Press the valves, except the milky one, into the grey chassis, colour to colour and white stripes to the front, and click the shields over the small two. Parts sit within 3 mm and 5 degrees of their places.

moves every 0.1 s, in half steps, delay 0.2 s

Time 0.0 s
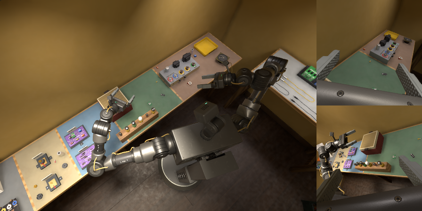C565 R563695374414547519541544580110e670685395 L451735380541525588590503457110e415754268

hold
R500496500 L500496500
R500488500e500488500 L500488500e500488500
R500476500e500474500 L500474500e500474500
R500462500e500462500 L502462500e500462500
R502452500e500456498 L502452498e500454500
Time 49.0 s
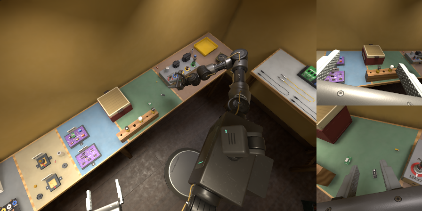C565 R524773417424562520526500597041e635704424 L444693243466525591594503534110e498711138

R431502409
R431502409500496500500e380510505
R431502409
R431500411500496500500
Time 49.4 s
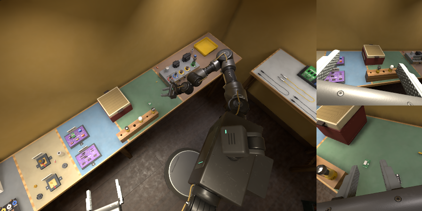C565 R510773398424562519523499597041e614708427 L444693243466525591594503534110e498711138

R431502409
R431500409500496500500
R431502409e353486452
R433502411500498500500
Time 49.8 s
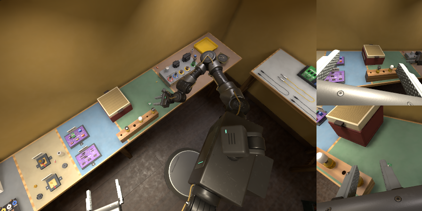C565 R495773380423562517521499598041e587709425 L444693243466525591594503534110e498711138

R433502409500498500500
R433502409500496500500
R431504411e389496415
R431506411500498498500
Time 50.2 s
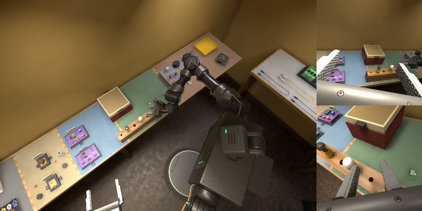C565 R481774362423562515519499598041e558707413 L444693243466525591594503534110e498711138

R431510411500498500500
R433514415500496500500
R439522427
R447526443
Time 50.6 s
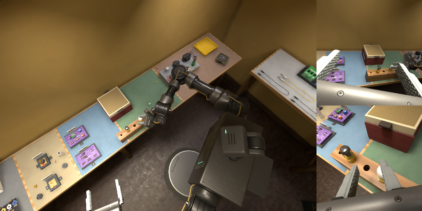C565 R467775343423562514517499599041e538708396 L444693243466525591594503534110e498711138

R464528462
R478524480
R490514496
hold
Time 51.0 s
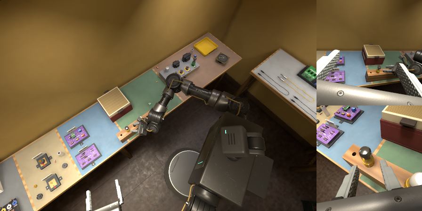C565 R457781333423562513516499599041e530713384 L444693243466525591594503534110e498711138

hold
hold
hold
R486508502500498498500
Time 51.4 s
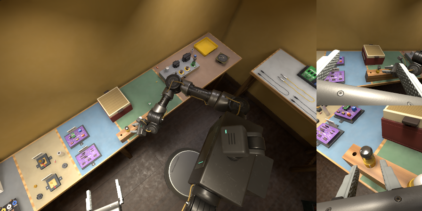C565 R457782332423562513516499599041e529714383 L444693243466525591594503534110e498711138

R470518502
R460522504498500498500
R460524504498500498500
R464520504
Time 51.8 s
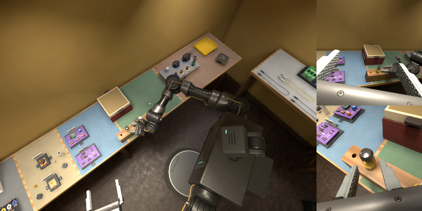C565 R453784333423563512515499599041e529714382 L444693243466525591594503534110e498711138

R472516504
R480510504
R486508502
hold
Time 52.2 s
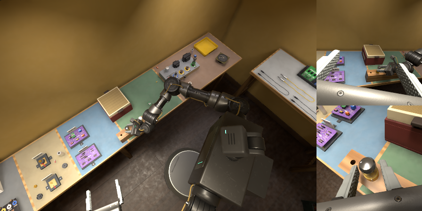C565 R446788334424564512515500599041e527715379 L444693243466525591594503534110e498711138

hold
hold
R500500502500500500460
hold
hold
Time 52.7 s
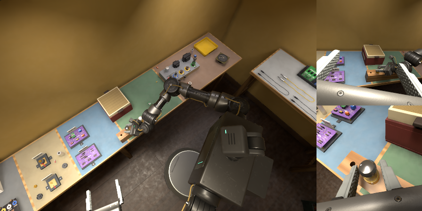C565 R444789334424564512515500599041e527715378 L444693243466525591594503534110e498711138

hold
hold
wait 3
R500480500e496482500
R504462504
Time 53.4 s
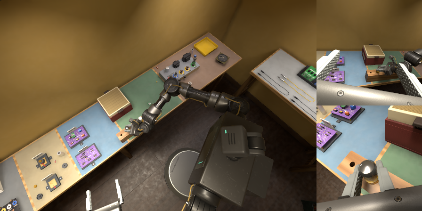C565 R444789334424564512515500599027e527715378 L444693243466525591594503534110e498711138

R514450532500504500500
R529452564500508500500
R539462592500512500500
R545476603500512500500
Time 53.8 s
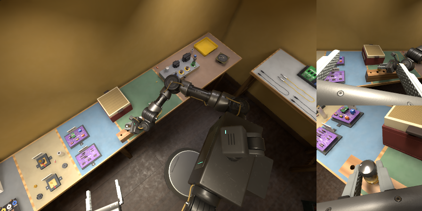C565 R446782338424564513517500599027e527711380 L444693242467524591594502534110e498711138

R547488607500512500500
R545490607500514500500e557482567
R545492607500514500500e561482565
R547494605500514498500e563484559
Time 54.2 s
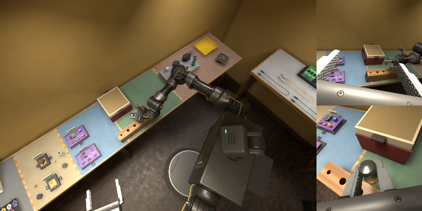C565 R455777358425564519525500597027e537707395 L444693243467525591594503534110e498711138

R549498605500512498500e569488559
R547496607500512500500e573488555
R551496607500514500500
R553496605500514500500
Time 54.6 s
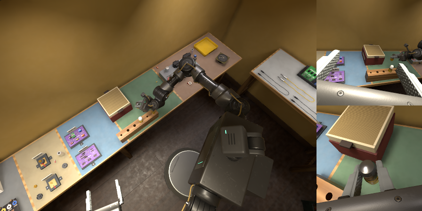C565 R465776380428564526534500594027e550704408 L444693243467524591594503534110e498711138

R557496601500514500500
R561496601502514500500
R563496597502514500500e580492535
R569496595500514500500e584490535
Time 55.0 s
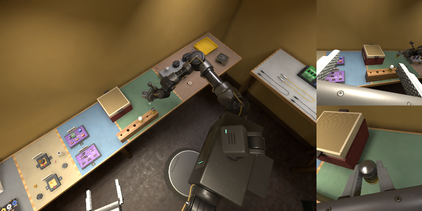C565 R476775401431564533543500590027e566702418 L444693243467525591594503534110e498711138

R573496593500512500500e588488529
R575496589500512500500
R579494587500514500500
R583496583500514500500
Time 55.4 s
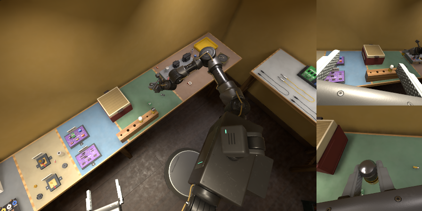C565 R490774420434564539551499586027e583700425 L444693243467525591594503534110e498711138

R585496581500514500500
R587496577500512500500
R589496575500512500500e592494501
R591496573500512500500
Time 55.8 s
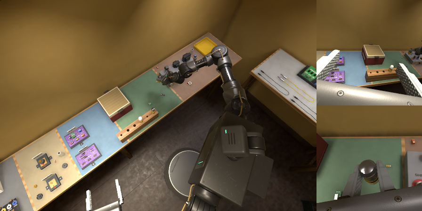C565 R507773437438564545559500581027e602700428 L444693243467525591594503534110e498711138

R591496571500514500500
R593498571500514500500
R593502571500512500500
R593506571500512500500
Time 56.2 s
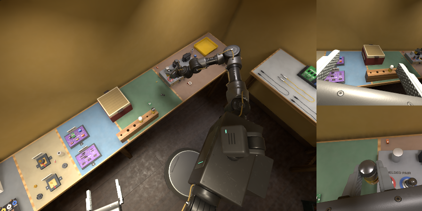C565 R525773452442564551566500575027e621700427 L444693243467525591594503534110e498711138

R591514571502512500500
R587522569502514500500
R577536559500512500500
R563544549500508500500
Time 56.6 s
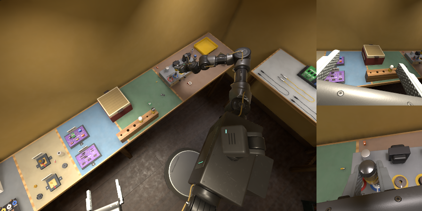C565 R544775467447564555572500569027e637701424 L445693243467525591594503534110e498711138

R544550533500506500500
R524550518
R510542508
R504530502
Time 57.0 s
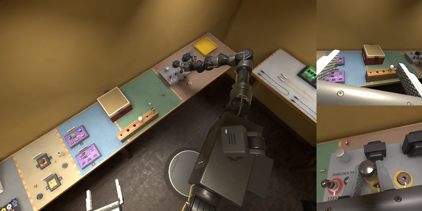C565 R555784476450564558576500565027e642702422 L445693243466525591594503534110e498711138

hold
R500504498
R500500500
hold
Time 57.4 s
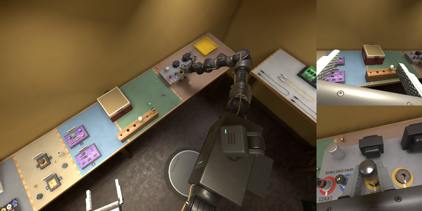C565 R556789476450564558576500565027e639704423 L444693243466525591594503534110e498711138

hold
R500500500
R500502500
R500506500
R500510500
R500512500
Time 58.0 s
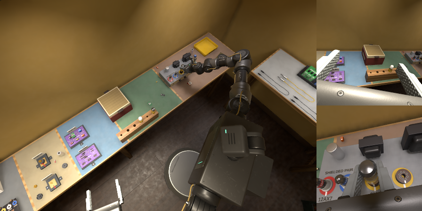C565 R556789476450564558576500565027e639704423 L444693243466525591594503534110e498711138

R500512500
R500512500
R500512500
R500512500
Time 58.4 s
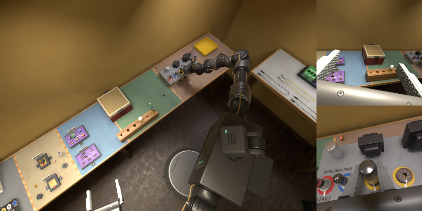C565 R556792476450564558576500565027e638705423 L444693243466525591594503534110e498711138

R502512500
R502512500
R502516500
R502522500
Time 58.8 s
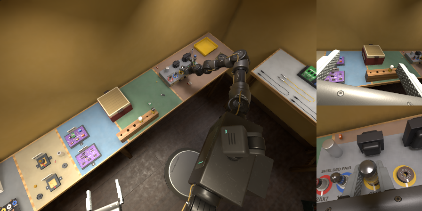C565 R556794476450564559576500565027e637706423 L444693243466525591594503534110e498711138

R502526502
R502530502
R502534502
R502538500
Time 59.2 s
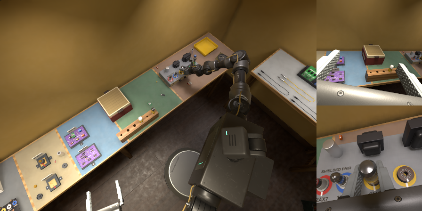C565 R556794476450563559576500565027e636706424 L445693242466524591594503534110e498711138

R502544500
R498508508498500500500
hold
hold
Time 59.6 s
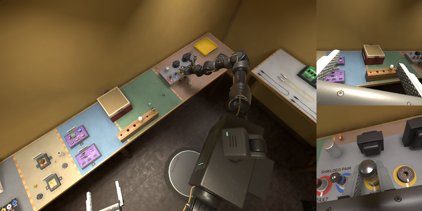C565 R556794476449562560576500564027e635707424 L445693241466524591594503534110e498711138

hold
hold
hold
R498504504500500500500
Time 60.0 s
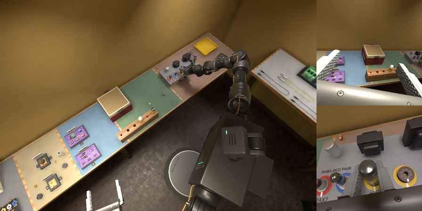C565 R556794476449562560576500565027e636706424 L445693242466524591594503534110e498711138

hold
hold
hold
R498504504500500500514
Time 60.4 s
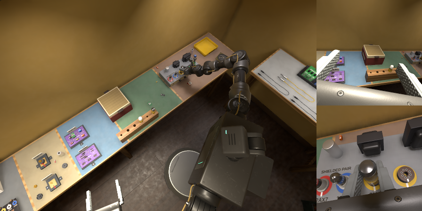C565 R556794476449562560576500565027e637706423 L445693243466524591594503534110e498711138

hold
hold
R500502502
hold
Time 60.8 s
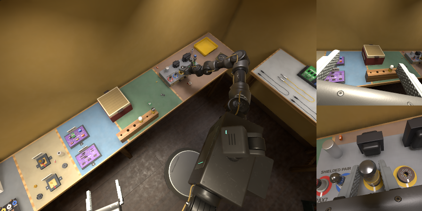C565 R556794476449562560576500565041e636706424 L444693243466524591594503534110e498711138

hold
hold
hold
hold
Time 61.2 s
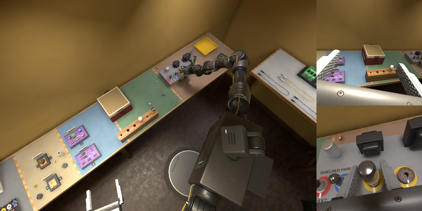C565 R556794477449562560576500565041e636706424 L444693243466525591594503534110e498711138

R502482498498500498500
R506460494
R508432484
R506412472
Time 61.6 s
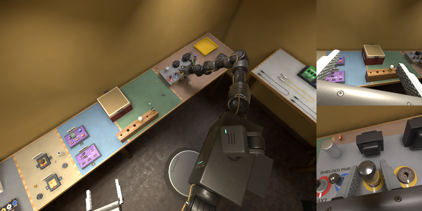C565 R556794477449563559576500565041e637706423 L444693243466525591594503534110e498711138

R495404454498502498500
R483410436496504498500
R469428420496504496500
R459446408494504496500
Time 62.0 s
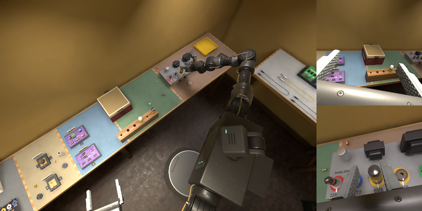C565 R557778471450563559577500564041e647701420 L445693243466525591594503534110e498711138

R449464401494506494500
R445480399494508494500
R441492397494506494500e368482538
R439500397494506496500e338472534
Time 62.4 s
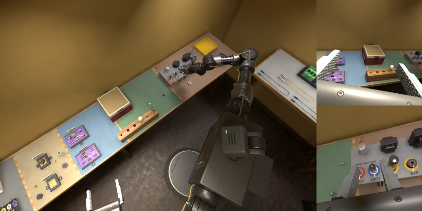C565 R550766453454567558579501562041e643700422 L445693243466525591594503534110e498711138

R437504399494508494500e306454520
R437506397492508494500e280434499
R437506397492508494500e270412467
R441506399494508494500e271406433 L500504498
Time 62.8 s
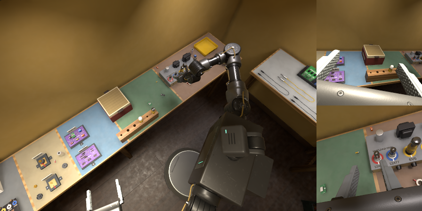C565 R538765433458570557581501558041e613694428 L445692243466525591594503534110e498711138

R441502399496508494500e285408405
R443506397494508494500e307418382
R443504397494508494500e334426368
R443506399492508494500e368444370
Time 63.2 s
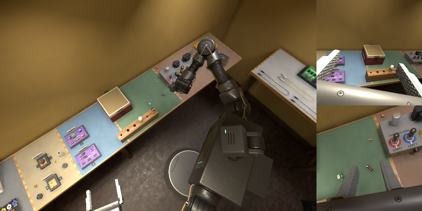C565 R525766413463574556584501554041e569677417 L444693243466525591594503534110e498711138

R443508399492506494500e399474383
R441510399492506496500e417484389
R441514401492506496500e429490391
R441516403492506496500e441498403
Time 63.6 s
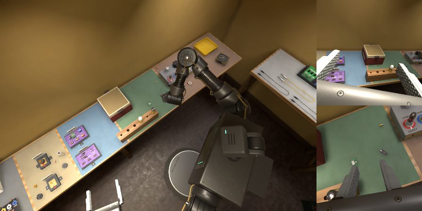C565 R513767392469578554587500550041e541666391 L444693243466525591594503534110e498711138

R447524415492506496500e455516429
R453530431494506496500
R466532458
R480528482
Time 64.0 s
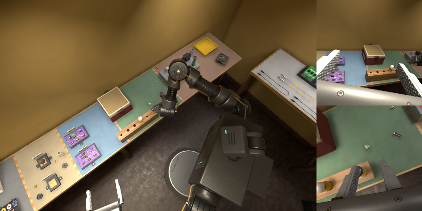C565 R502770372473581552589500546041e528666372 L444693242466525591594503534110e498711138

R492518496
hold
hold
hold
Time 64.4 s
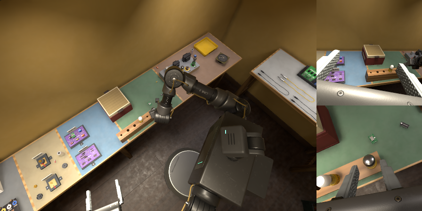C565 R497776367475582551590499544041e524672367 L444693243466525591594503534110e498711138

hold
R498512502
R498528504498500502500
R496540508
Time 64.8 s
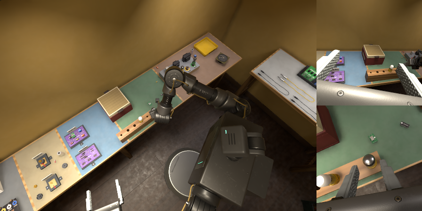C565 R497776366475582551590500545041e524672367 L444693243466525591594503534110e498711138

R496542512500500500500
R492538514
R492532514
R492524516
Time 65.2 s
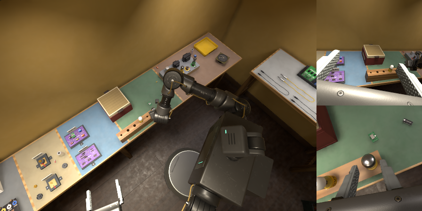C565 R496783368474582551590501544041e523678368 L444693243466525591594503534110e498711138

R494516516
R494510514
R496506510
hold
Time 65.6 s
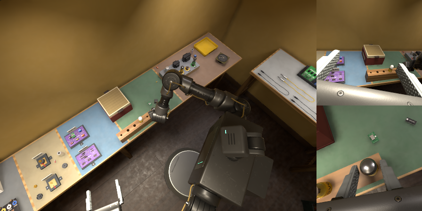C565 R494788371475582551590500544041e523682370 L444693243466525591594503534110e498711138

hold
R500500500500500500460
hold
hold
hold
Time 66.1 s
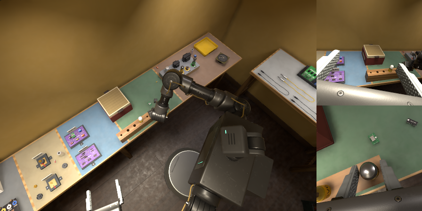C565 R493789372474582551590500545041e523683371 L444693243466525591594503534110e498711138

hold
hold
hold
hold
hold
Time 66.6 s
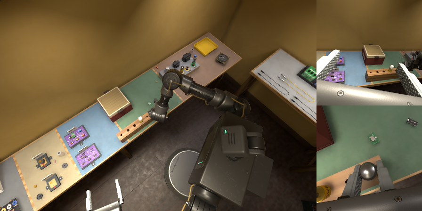C565 R493789372474582551590500545027e523683371 L444693243466525591594503534110e498711138

hold
R500480500
R502458504e508460500
R510436522500496500500
R523428544500490500500
R533436570500484500500e569454597
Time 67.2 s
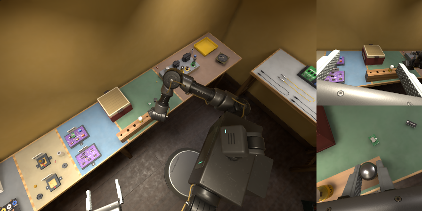C565 R493785373474582551590500545027e524680371 L444693243466525591594503534110e498711138

R543454589500480500500e591476625
R547472603500478500500e614502643
R549480605500476500500e636522644
R549488603500476500500e652540636
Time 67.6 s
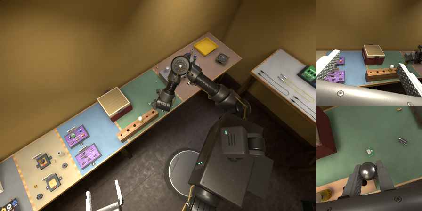C565 R499773384470582548585500553027e536670388 L444693242467524591594502534110e498712138

R549490601500476500500e669552622
R551492603500476500500
R555492603500476502500
R557494601500476502500e679550552
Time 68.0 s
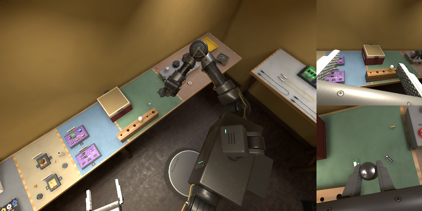C565 R509770405462583542575500567027e566676415 L444693243467525591594503534110e498711138

R559494599500474500500e674550532
R561494599502474500500
R561492595502474500500
R565492593502474500500
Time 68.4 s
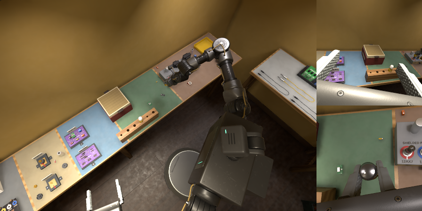C565 R520769426456583535563501578027e602686427 L445693243467525591594503534110e498712138

R567492589500474500500
R571494589500474500500
R573494587500474500500
R575494585502474500500
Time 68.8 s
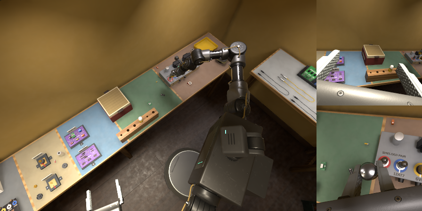C565 R533767445450582527548501588027e628693426 L444693243467525591594503534110e498712138

R577496583502474500500
R577502581500474500500
R579512581500474500500
R577528577500476500500e490498504
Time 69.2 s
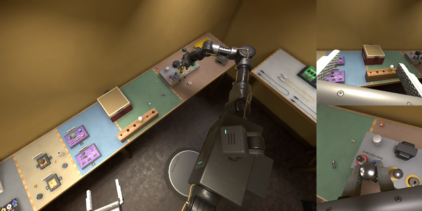C565 R548766463446582517531500595027e640697423 L445693243467525591594503534110e498712138

R569546571502478498500e472496508
R555562557502482498500e460504512
R540572542502488500500
R524570524500492500500
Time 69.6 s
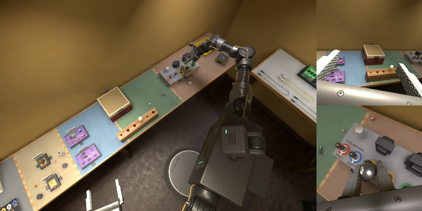C565 R564771478443582507514501599027e639697423 L445693243466524591594503534110e498711138

R512560512
R504546504
R502532500
hold
